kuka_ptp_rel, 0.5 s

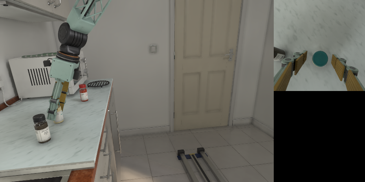R joints 28 55 78 21 29 -45, 984 -434 58, 37 0 -93, 0 -100 0, 85. Torso joints 222. Camera 664 292 346, -6 -95 -30, -99 8 -6

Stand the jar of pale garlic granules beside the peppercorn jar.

PTP_REL {A1 0.54, A2 -6.70, A3 0.82, A4 -2.89, A5 5.76, A6 3.00}
